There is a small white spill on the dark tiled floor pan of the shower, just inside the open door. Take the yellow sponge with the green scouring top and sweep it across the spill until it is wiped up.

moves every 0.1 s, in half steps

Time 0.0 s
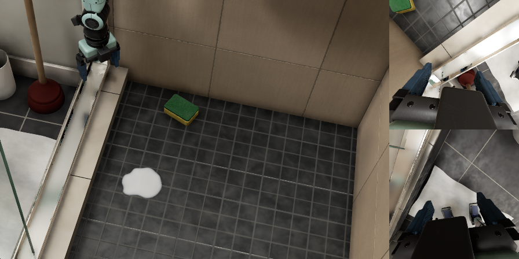C555 R389866428500600500417500444094e370736439 L464873552500600500417500445094e451740550

hold
R500498500 L500504500
Re500498500 L500510500e500510500
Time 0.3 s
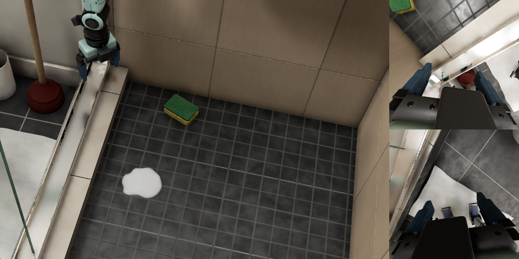C555 R389866428500600500417500444094e370736439 L464873552500600500417500445094e451740550

Re498500500 L500520500e502520500
R500502500e498502500 L500526500e502526500
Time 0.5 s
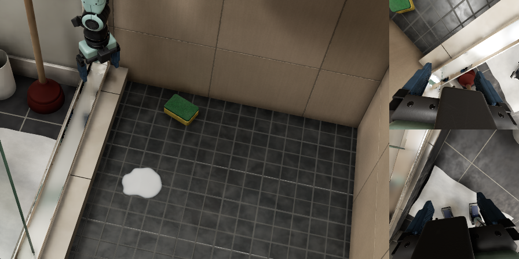C555 R389866428500600500417500444094e370736439 L464874552500600500417500444094e451742550

Re498502500 L500524500e502524500
L500516500
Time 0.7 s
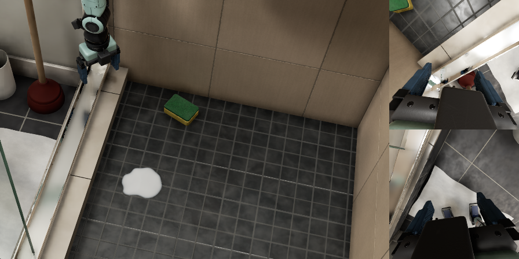C555 R389866428500600500417500444094e370736439 L464877552500600500417500444094e451744550

hold
hold
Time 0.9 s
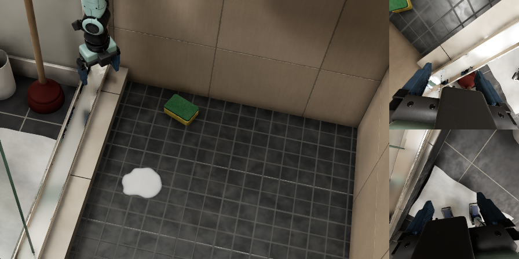C555 R389866428500600500417500444094e370736439 L464878552500600500417500444094e451745550

hold
hold
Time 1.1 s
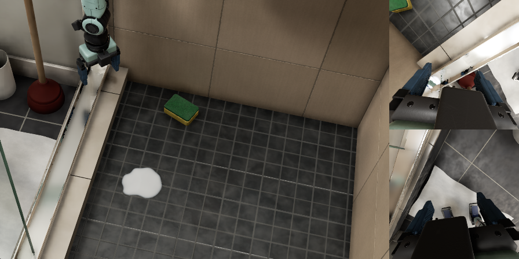C555 R389866428500600500417500444094e370736439 L464878552500600500417500444094e451745550

L510506500500496496500
L530516497498488492500
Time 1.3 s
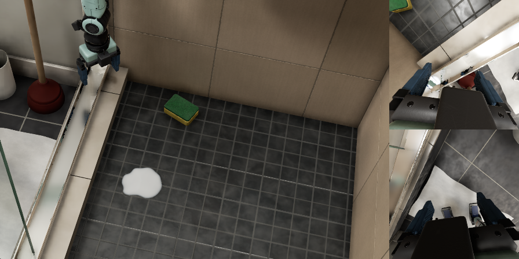C555 R389866428500600500417500444094e370736439 L465878552500600500417500444094e452745550

L558530494497478484500
L584542491495468476500
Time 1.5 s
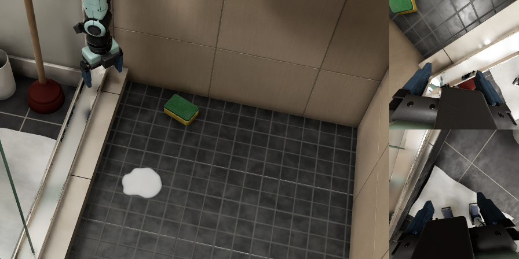C555 R389866428500600500417500444094e370736439 L468880551504600499420503440094e452748550

L606552490493460468500
L624558489490452462500
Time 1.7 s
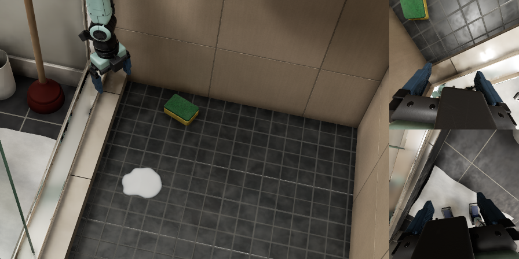C555 R389866428500600500417500444094e370736439 L477884550512599498428508431094e452753550

L636560489488444456500
L640558490484440453500
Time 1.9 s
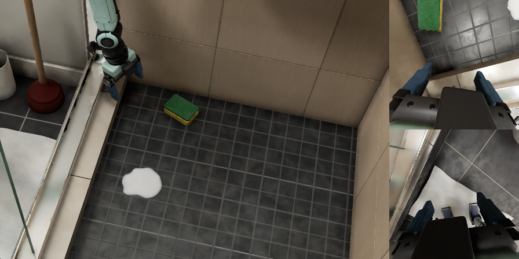C555 R389866428500600500417500444094e370736439 L488889549524597498441513421094e453761549

L638552494482438451500e495604478
L630544499480438449500
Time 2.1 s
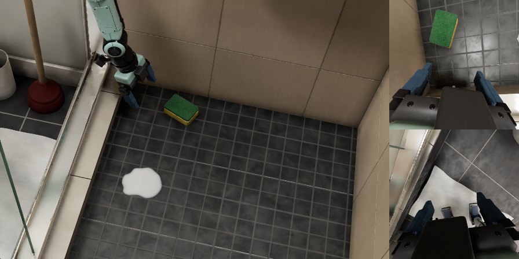C555 R389866428500600500417500444094e370736439 L500894549538593499458516410094e452769548

L618534499478440449500
L602524504478444451500
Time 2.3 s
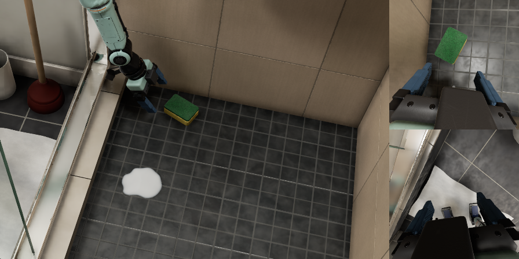C555 R389866428500600500417500444094e370736439 L510898549551586501478515404094e451778546

L584514507478450455500e477584477
L566508507480456461500
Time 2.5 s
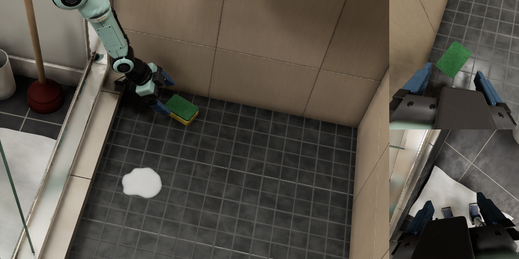C555 R389866428500600500417500444094e370736439 L518899549562579505495510401094e449786544

L548502506485464467500
L534500505487474475500
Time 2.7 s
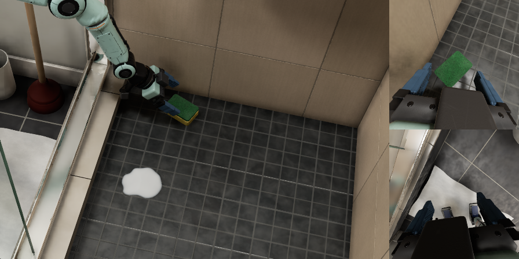C555 R389866428500600500417500444094e370736439 L523900550569572508507504400094e447791542

L520498503491484482500
L510498504496492490500
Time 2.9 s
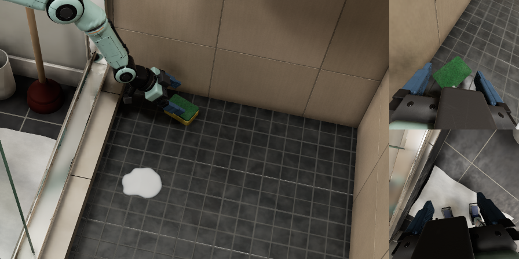C555 R389866428500600500417500444094e370736439 L525900550572568510513501401094e446794542

L504500502
hold
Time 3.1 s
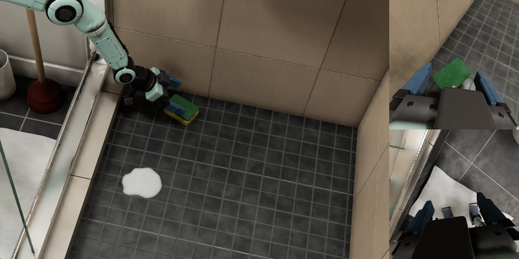C555 R389866428500600500417500444094e370736439 L526900550574567511515500401094e446795542

hold
hold
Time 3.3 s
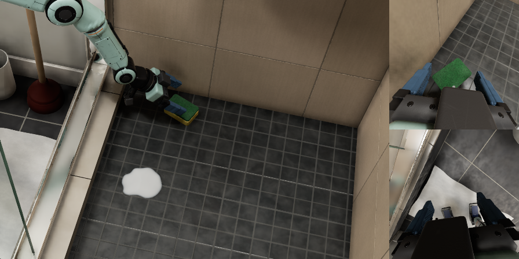C555 R389866428500600500417500444094e370736439 L526900550574567511515500401094e446795542

L500524500500500500460
L500546500500500500460
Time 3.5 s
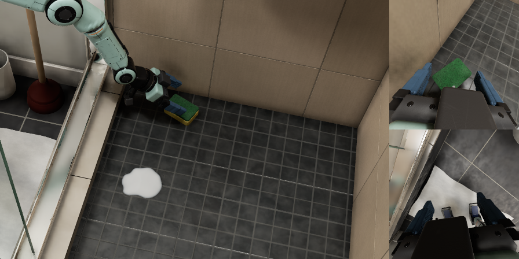C555 R389866428500600500417500444094e370736439 L526900550574567511515500401085e445796541

L500558500500500500460
L498544500500498500460
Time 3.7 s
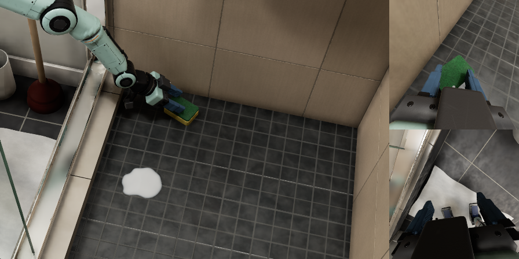C555 R389866428500600500417500444094e370736439 L526906550573567511515500401045e440805539

L494524498500486500469
L488510494500472500500
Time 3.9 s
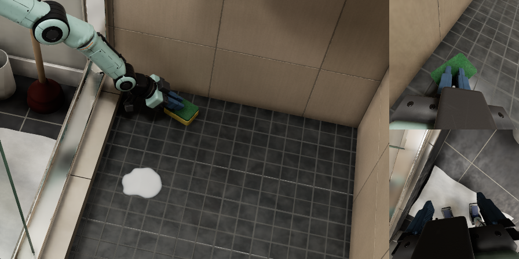C555 R389866428500600500417500444094e370736439 L526908551573567512517500401015e436810537

L482506491500462500500
L478504491500458500500
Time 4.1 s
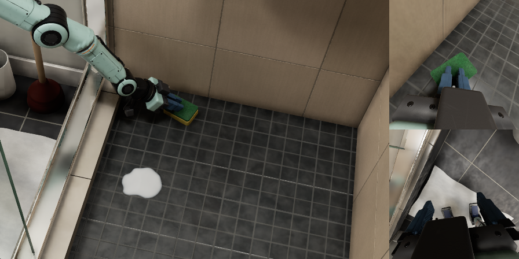C555 R389866428500600500417500444094e370736439 L525908550572566520527499404014e437810534

L476504491500456502500
L476504491500456502500
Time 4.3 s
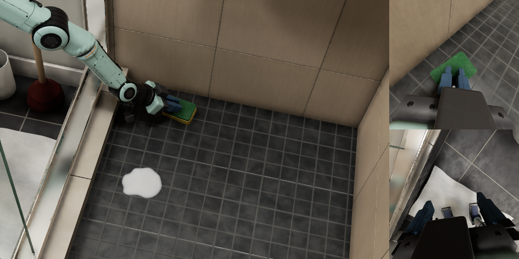C555 R389866428500600500417500444094e370736439 L523908549570566529539499408014e438809531

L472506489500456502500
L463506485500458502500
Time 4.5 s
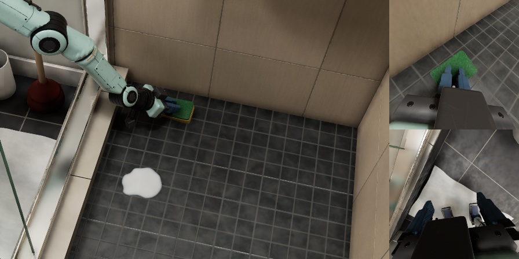C555 R389866428500600500417500444094e370736439 L522908549565566537550499413014e437811528

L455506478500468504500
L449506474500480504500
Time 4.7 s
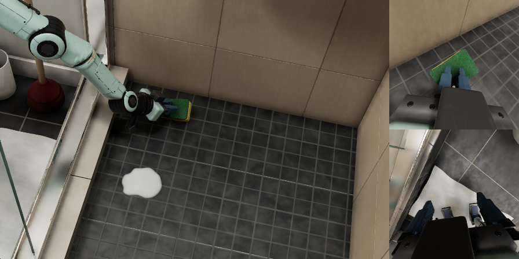C555 R389866428500600500417500444094e370736439 L519908547561566544559500420016e437811526

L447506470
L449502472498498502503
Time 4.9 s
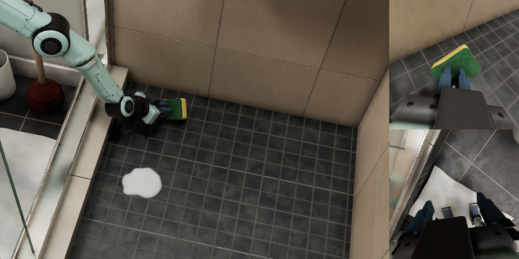C555 R389866428500600500417500444094e370736439 L515908545559566546562500422016e440807525

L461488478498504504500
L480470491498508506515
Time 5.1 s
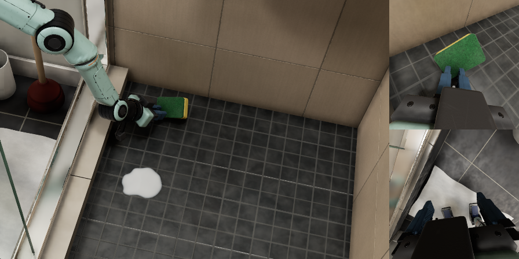C555 R389866428500600500417500444094e370736439 L510909542558567545561500421016e443802525

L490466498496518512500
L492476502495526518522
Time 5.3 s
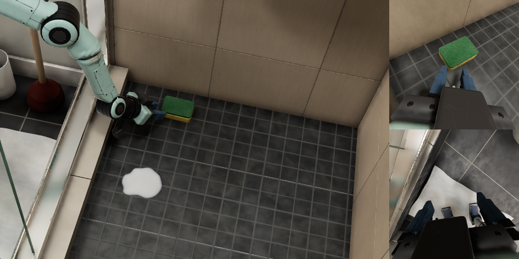C555 R389866428500600500417500444094e370736439 L510905542559569543558501419031e447796526

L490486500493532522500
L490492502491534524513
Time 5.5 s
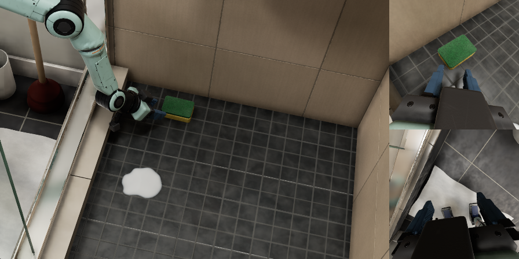C555 R389866428500600500417500444094e370736439 L509904542558573536550503414044e449791529

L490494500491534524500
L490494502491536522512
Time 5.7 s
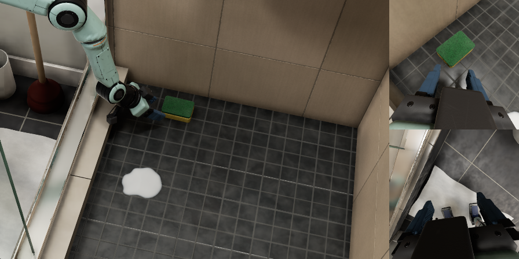C555 R389866428500600500417500444094e370736439 L508903542556578528541504409057e451787531

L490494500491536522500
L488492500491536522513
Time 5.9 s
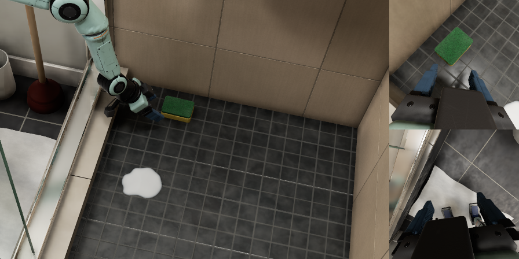C555 R389866428500600500417500444094e370736439 L507903542553582520531504405069e452784535

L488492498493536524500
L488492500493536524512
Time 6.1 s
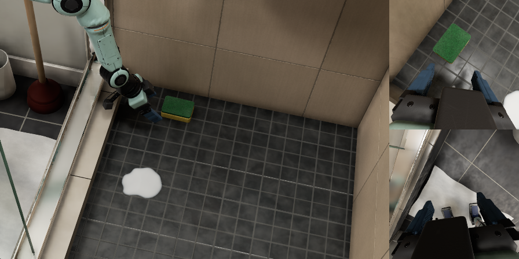C555 R389866428500600500417500444094e370736439 L506902542549586513520503402082e452781538

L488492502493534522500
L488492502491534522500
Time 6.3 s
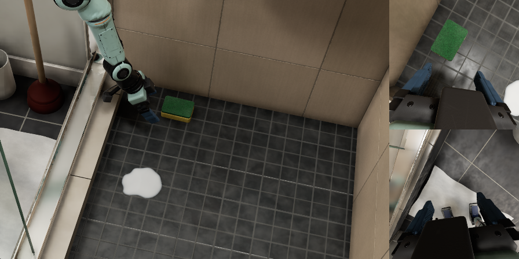C555 R389866428500600500417500444094e370736439 L505901542544590506509502400094e452779540

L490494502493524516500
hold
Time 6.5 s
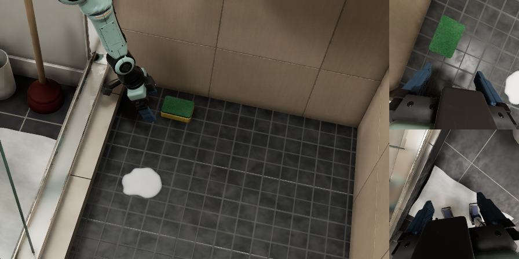C555 R389866428500600500417500444094e370736439 L504901543539592501500500400094e452778544

hold
hold
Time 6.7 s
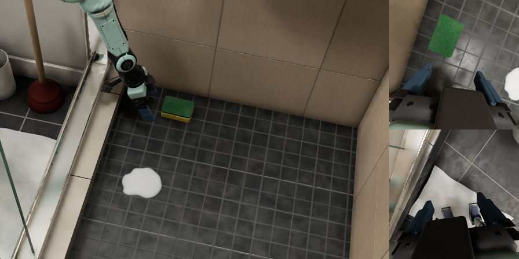C555 R389866428500600500417500444094e370736439 L504901542537593499499500400094e452777544

L524506509501496486478
L547510516503490474460
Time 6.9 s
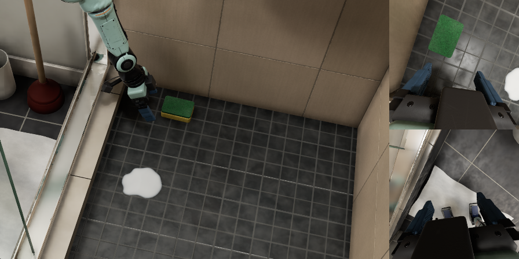C555 R389866428500600500417500444094e370736439 L505901543539592499499500400094e452778545

L563514525503486464460
L567514525502484460465
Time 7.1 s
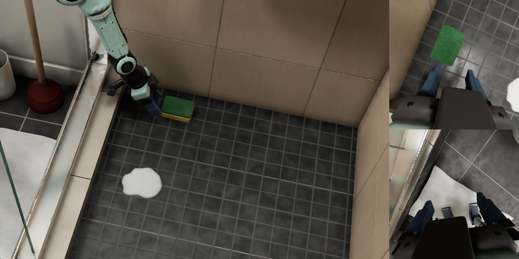C555 R389866428500600500417500444094e370736439 L510902544548588502503501400054e450783546

L569512529502484460500
L567512527504486460462
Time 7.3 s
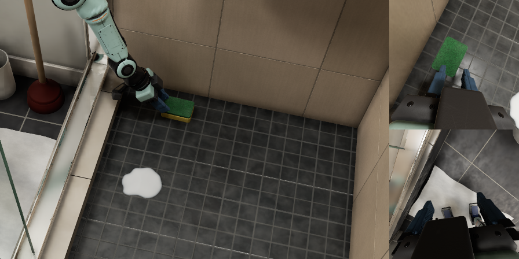C555 R389866428500600500417500444094e370736439 L516903547558582505508500400029e447789547

L561514526505488464500
L551520522503488468500
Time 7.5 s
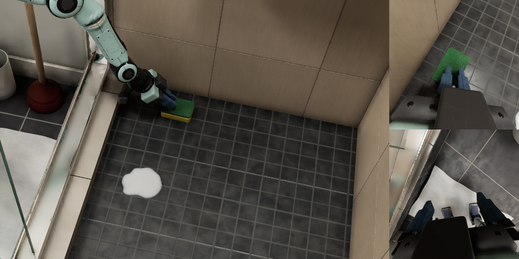C555 R389866428500600500417500444094e370736439 L521904549566575508512501401014e444796547

L533526513501492478500
L512528506
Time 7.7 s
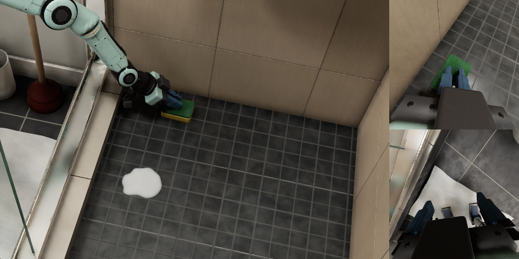C555 R389866428500600500417500444094e370736439 L525906551571569511515500401014e439805544

L498520500500498500500
L490512494498496508500
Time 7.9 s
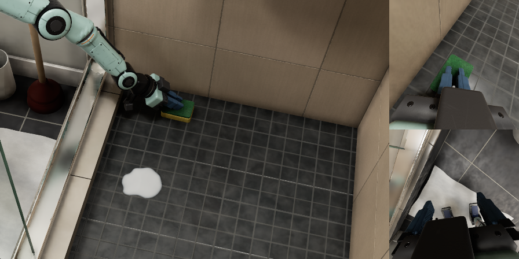C555 R389866428500600500417500444094e370736439 L525908551572568511515500401014e436810541

L478508489497488516500
L465508481495482524500e540448500
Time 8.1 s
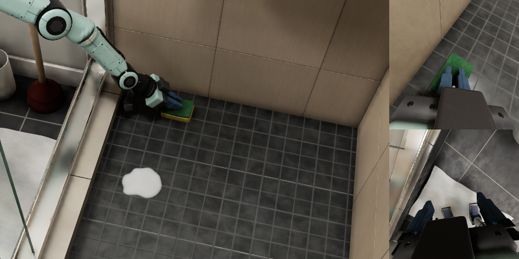C555 R389866428500600500417500444094e370736439 L525908550570571512518500402014e438808541

L453508478493478528500e544438494
L445508478491478532500
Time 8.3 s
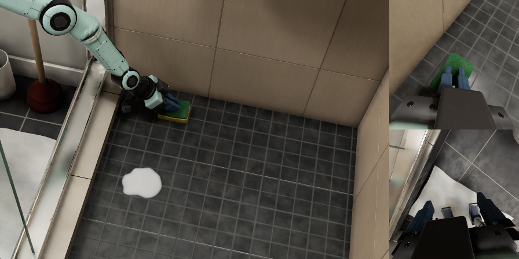C555 R389866428500600500417500444094e370736439 L521909549564576515524500403014e441803541

L441508476491482532500
L443504478491488530505
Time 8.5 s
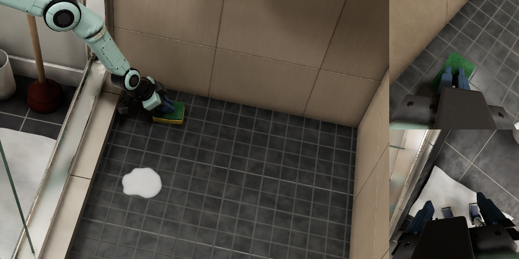C555 R389866428500600500417500444094e370736439 L517909547556581517530500404014e445798539

L455488484495496522500
L468472491497504514525
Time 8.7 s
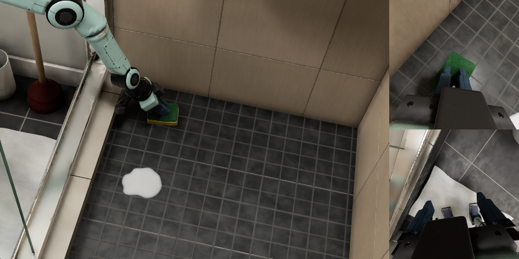C555 R389866428500600500417500444094e370736439 L513909545549586516532500405019e447793538

L474466497498514512500
L474470499498524512525
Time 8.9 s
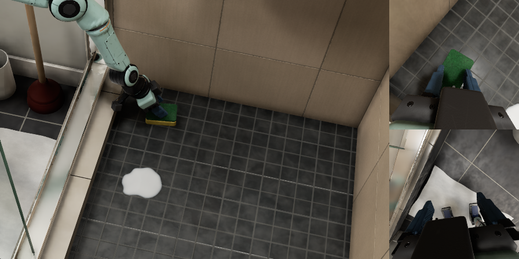C555 R389866428500600500417500444094e370736439 L511906545547587514529500404043e449788540

L470478499497532514500
L468482499497534516525
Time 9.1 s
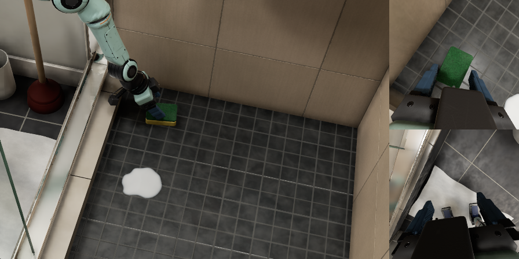C555 R389866428500600500417500444094e370736439 L508904545545589510520501402069e450784543

L470482499497536516500
L470484497499534514500
